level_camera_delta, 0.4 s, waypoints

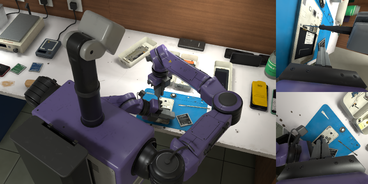R 88 1065 936, 0 100 0, 76 0 65, 7. L 142 1131 867, 88 47 7, 47 -88 -5, 0. Base. Camera 1165, 0 75 66, 100 0 0

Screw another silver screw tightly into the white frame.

R500504500500432501493 L500500501 B500500500
